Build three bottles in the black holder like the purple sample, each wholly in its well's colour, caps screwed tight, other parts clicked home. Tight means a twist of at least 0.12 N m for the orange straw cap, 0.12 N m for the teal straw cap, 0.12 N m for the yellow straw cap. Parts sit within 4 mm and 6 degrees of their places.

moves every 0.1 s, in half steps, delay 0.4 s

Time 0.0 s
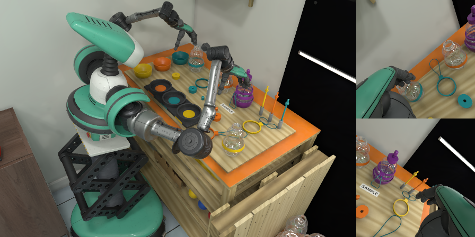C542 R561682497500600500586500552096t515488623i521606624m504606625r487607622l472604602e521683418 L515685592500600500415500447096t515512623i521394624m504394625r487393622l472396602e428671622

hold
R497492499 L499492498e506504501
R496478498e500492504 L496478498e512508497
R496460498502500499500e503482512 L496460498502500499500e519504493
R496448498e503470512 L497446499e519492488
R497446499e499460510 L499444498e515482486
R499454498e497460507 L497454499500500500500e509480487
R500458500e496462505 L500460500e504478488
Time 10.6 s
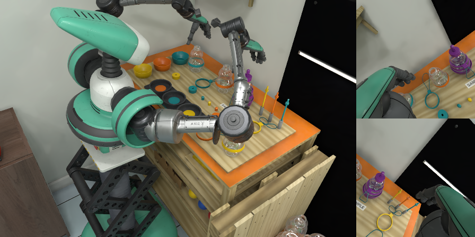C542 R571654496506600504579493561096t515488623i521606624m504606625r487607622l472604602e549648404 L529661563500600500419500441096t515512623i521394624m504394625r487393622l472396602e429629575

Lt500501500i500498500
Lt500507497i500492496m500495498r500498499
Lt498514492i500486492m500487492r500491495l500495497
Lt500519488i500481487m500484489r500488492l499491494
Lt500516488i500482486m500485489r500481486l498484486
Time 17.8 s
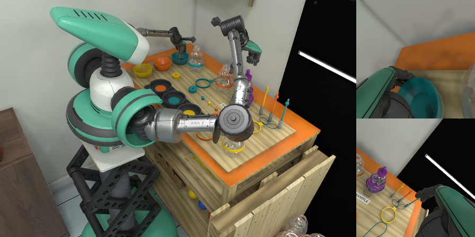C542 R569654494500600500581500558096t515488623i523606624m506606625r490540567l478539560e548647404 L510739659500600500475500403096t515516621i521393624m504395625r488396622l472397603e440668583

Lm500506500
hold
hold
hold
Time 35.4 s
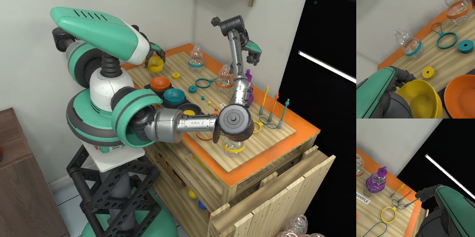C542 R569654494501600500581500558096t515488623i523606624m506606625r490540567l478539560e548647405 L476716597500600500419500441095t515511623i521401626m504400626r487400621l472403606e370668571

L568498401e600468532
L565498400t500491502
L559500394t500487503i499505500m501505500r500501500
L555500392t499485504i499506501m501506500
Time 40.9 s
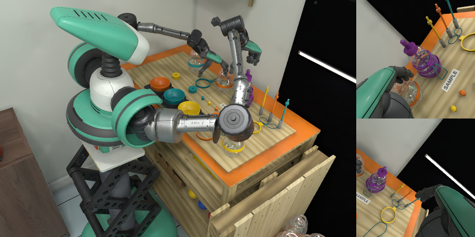C542 R569654494501600500581500558096t515488623i523606624m506606625r490540567l478539560e548647404 L550704559498600503401499483096t515519619i521387620m504387621r488386618l472389597e446655579

L535502544501512497500
L519512526
L507510512
hold
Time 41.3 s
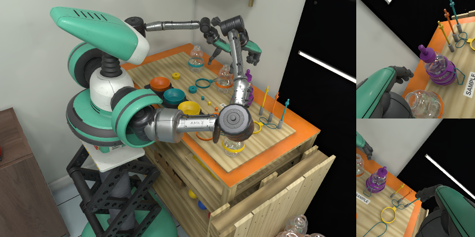C542 R569654494501600500581500558096t515488623i523606624m506606625r490540567l478539560e548647404 L563699576499600500400499502096t515519619i521387620m504387621r488386618l472389597e456657574

L500500500500500500500
hold
hold
hold
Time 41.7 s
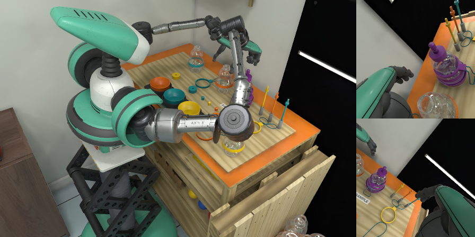C542 R569654494500600500581500558096t515488623i523606624m506606625r490540567l478539560e548647404 L568700582500600500400500507096t515519619i521387620m504387621r488386618l472389597e463660569

hold
Lt500498501i501502501m500501501r500508502l500502502
Lt500496503i502504503m501503502r500541499l501519509
Lt500494503i503506503m502505503r501568474l505556502
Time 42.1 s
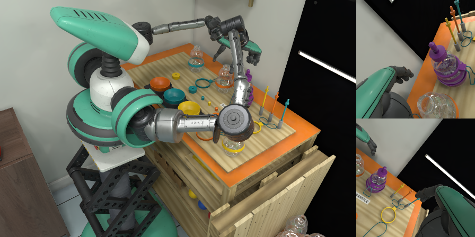C542 R569654494500600500581500558096t515488623i523606624m506606625r490540567l478539560e548647404 L568700582500600500400500507096t515519619i521387620m504387621r488386618l472389597e463660569

Lt500494503i502506503m502506503r502557454l507567475
Lr502527454l504544456
Lr501506478l502514463
Ll501501486
Lr500500496l501500495
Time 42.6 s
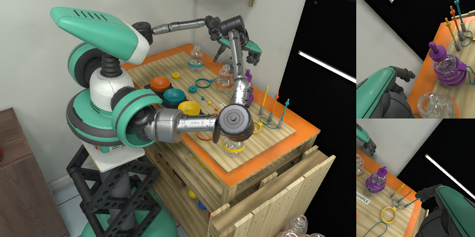C542 R569654494500600500581500558096t515488623i523606624m506606625r490540567l478539560e548647404 L568700582500600500400500507096t515515622i523392623m506391624r489446603l475433605e463660569

L500506500t500496501i500505501m500505500l500500497
L500520500
L498530501t500496501i500506500m500505500
L498532501t500494500i500505500m500505500
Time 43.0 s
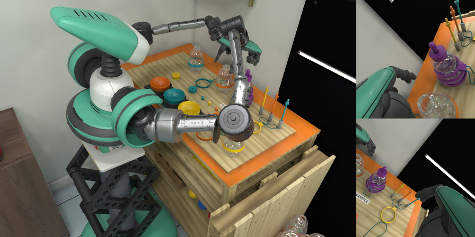C542 R569654494500600500581500558096t515488623i523606624m506606625r490540567l478539560e548647404 L568700582500600500400500507096t515512623i524395624m506394625r490460570l479461562e463660569

L500526500t500494500i500505500m500505500
L499520498t500495500i500505500m500505500
L499512498t500495500i500505500m500505500
Lt500494500i500505500m500505500
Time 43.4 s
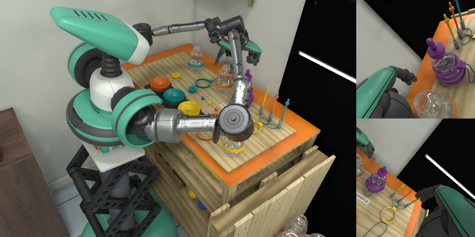C542 R569654494500600500581500558096t515488623i523606624m506606625r490540567l478539560e548647404 L568704583500600500400500507093t515508624i524401625m506399625r490460566l478461559e463661569

L500500500t500495500i500505500m500505500
Lt500495500i500505500m500505500
Lt500495500i500505500m500505500
Lt500495500i500505500m500505500
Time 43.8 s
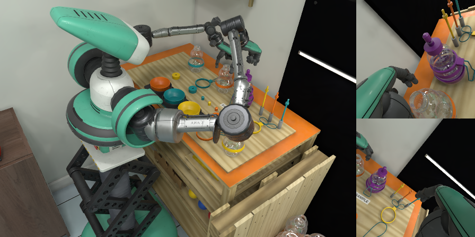C542 R569654494500600500581500558096t515488623i523606624m506606625r490540567l478539560e548647404 L568708582500600500400500507077t515500624i524408625m506406625r490460566l478461559e462664570

Lt500495500i500505500m500505500
Lt500495500i500505500m500505500
Lt500495500i500505500m500505500
Lt500496500i500505500m500505500
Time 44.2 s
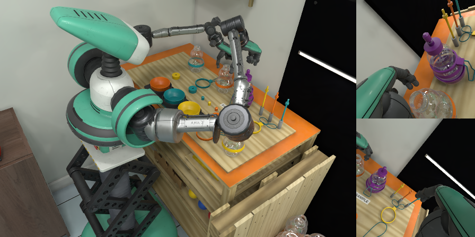C542 R569654494500600500581500558096t515488623i523606624m506606625r490540567l478539560e548647404 L568708583500600500400500507064t515493624i524415625m506413625r490460566l478461559e462664570

Lt500496500i500505500m500505500
Lt500496500i500505500m500505500
Lt500496500i500505500m500505500
Lt500496500i500505500m500505500
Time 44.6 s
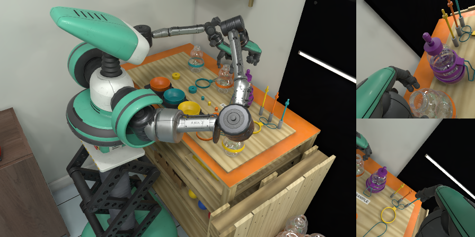C542 R569654494500600500581500558096t515488623i523606624m506606625r490540567l478539560e548647404 L568708583500600500400500507052t515487624i524421625m506419625r490460566l478461559e463664570

Lt500496500i500505500m500505500
Lt500496500i500505500m500505500
Lt500496500i500505500m500505500
Lt500496500i500505500m500505500
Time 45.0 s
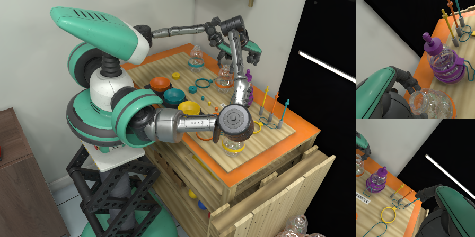C542 R569654494500600500581500558096t515488623i523606624m506606625r490540567l478539560e548647404 L568708583500600500400500507041t515483624i524428625m506426625r490460566l478461559e463664570

Lt500501500i500500499m500505500
Lt500492499i500504499m500503499r500500499
Lt502478494i499510497m500507496r500500497l501500498
Lt503467489i498515495m500512494
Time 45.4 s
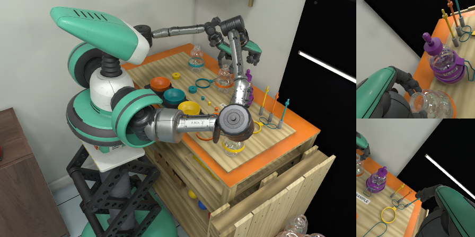C542 R569654494500600500581500558096t515488623i523606624m506606625r490540567l478539560e548647404 L568708582500600500400500507031t515479625i524433626m506432625r490460566l478461559e463664570

Lt502475493i498512497m500511496r500500497l501499497
Lt502475493i498514496m499513496r500500497
Lt502474492r500500497l501500498
Li497514495r500500497l500500498
Lt502472491i497514495r500500497l500500498
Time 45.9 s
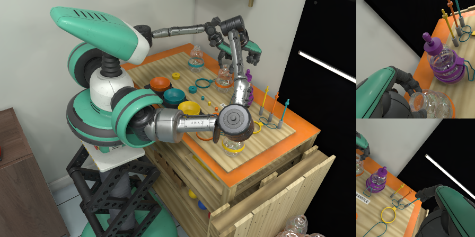C542 R569654494500600500581500558096t515488623i523606624m506606625r490540567l478539560e548647404 L568708583500600500400500507028t516476624i524434625m506433625r490460564l479461558e463664570

Li497515495m500513494l500500498
Lt502471490i498515495r500499497l500499498
L500496500t503470490i498516495m500514494l500499498
L497482499t503469490
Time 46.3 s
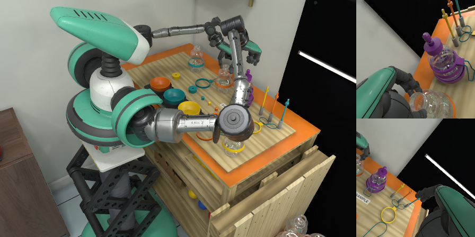C542 R569654494500600500581500558096t515488623i523606624m506606625r490540567l478539560e548647404 L568708583500600500400500507027t515477624i524435625m505433625r490460561l479460555e463664570

L494462499t503469489r500499499l500499499
L478442499t503468489i497517494
L455434500t503467488m500515494r499499499e454464532
L423444499r499499499
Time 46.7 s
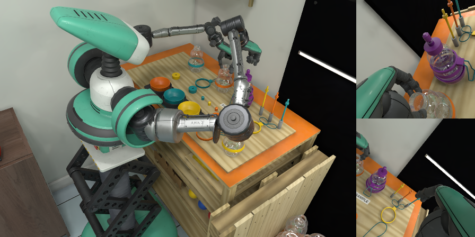C542 R569654494500600500581500558096t515488623i523606624m506606625r490540567l478539560e548647404 L568708583500600500400500507027t515477624i524435625m505433625r490459557l478459552e463664570

L399460497t503466487i498518493m500516493r500498499
L386478496
L384486495
L383492494e383498531
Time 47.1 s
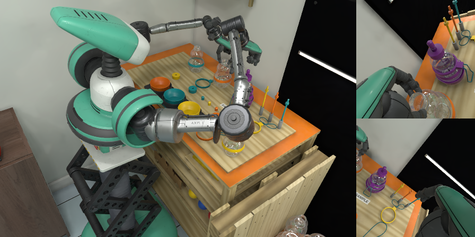C542 R569654494500600500581500558096t515488623i523606624m506606625r490540567l478539560e548647404 L566700582500600500400500507027t515477624i524435625m505433625r490458557l478458551e458659573

L383490494
L383490494
L383492494
L381492495
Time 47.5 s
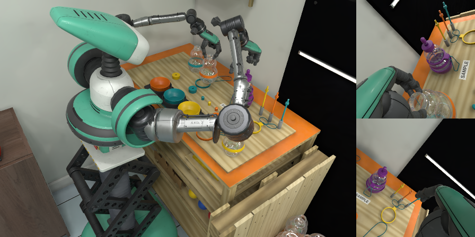C542 R568654494500600500581500558096t515488623i523606624m506606625r490540567l478539560e548647404 L543693581501600500400501507027t515476624i525435625m506433625r490457556l478458551e436657583

L381492495501502502500
L382492496
L385494494
L395496495
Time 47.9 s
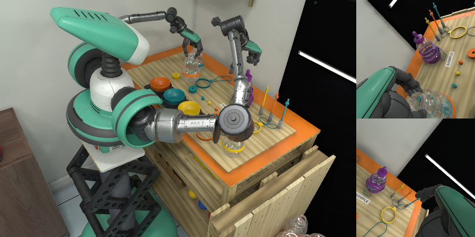C542 R569654494500600500581500558096t515488623i523606624m506606625r490540567l478539560e548647404 L519691580501600500400501507027t515476624i525435625m506433625r490457556l478458551e413658586

L410500495
L437508497
L461514498
L483512499
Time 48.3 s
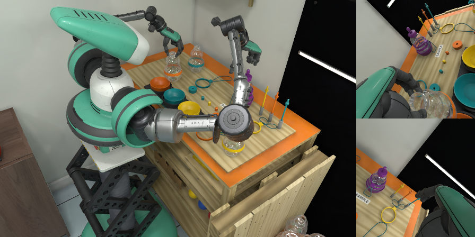C542 R569654494500600500581500558096t515488623i523606624m506606625r490540567l478539560e548647404 L496690579501600501400501508027t515476624i525435625m506433625r490457556l478458551e390661582

hold
hold
hold
hold
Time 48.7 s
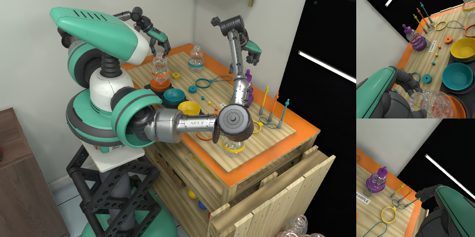C542 R568654494500600500581500558096t515488623i523606624m506606625r490540567l478539560e548647404 L482691578501600501400501508027t515476624i525435625m506433625r490457556l478458551e377664576

L503508501497500502500
L506520501495500503500
L506534501
L503540501
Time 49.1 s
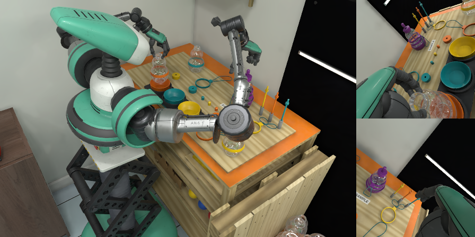C542 R569654494500600500581500558096t515488623i523606624m506606625r490540567l478539560e548647404 L481692578500600501400500508027t515476624i525435625m506433625r490457556l478458551e377664575

L499538498
L499534498
L500534500
L500536500
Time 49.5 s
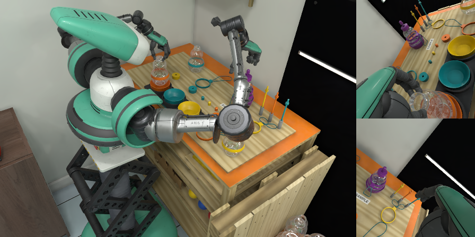C542 R569654494500600500581500558096t515488623i523606624m506606625r490540567l478539560e548647404 L482696578498600498400499508027t515476624i525435625m506433625r490457556l478458551e377664576

L500532500
L497538499499500503500
L498536501t504465487i497516495
hold
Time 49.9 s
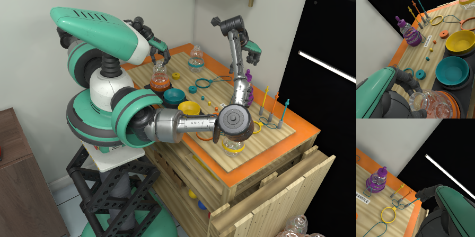C542 R568654494501600500581500558096t515488623i523606624m506606625r490540567l478539560e548647404 L482703578499600498400499508027t515477624i525436625m506434625r490457556l478458551e376665575

hold
hold
L497516502t502481496i498507498m500507499
L497504502t500499500i500501500m500501500
